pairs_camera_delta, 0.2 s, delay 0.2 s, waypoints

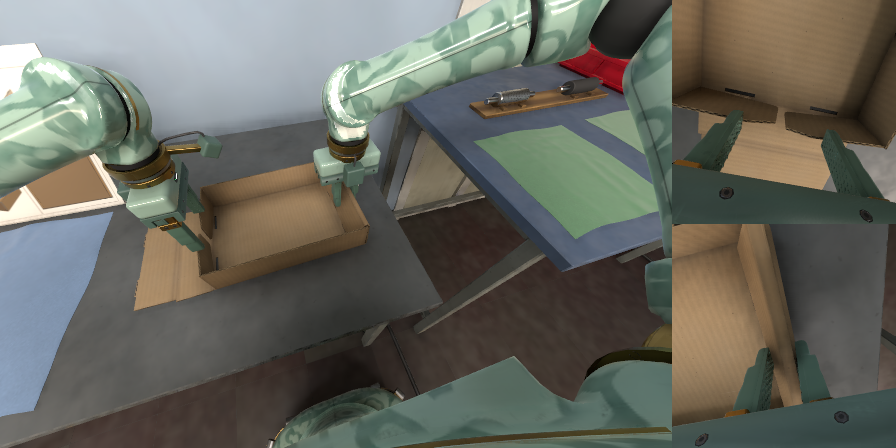R 18 -56 485, -1 59 81, 94 -27 20, 23. L -252 2 402, 0 59 81, 32 77 -55, 77. Base. Head -17 54. Camera 400, 0 -58 -81

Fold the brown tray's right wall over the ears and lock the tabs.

R: position x=+5 y=+3 z=+8 rotation rx=-0.1 ry=+0.3 rz=-0.3 grip=-10 | L: position x=+0 y=+4 z=+6 rotation rx=-0.1 ry=+0.4 rz=-0.3 grip=+2 | base forward=+0 left=+0 turn_left=+0.0 | head pan=+0.6 tilt=-0.4
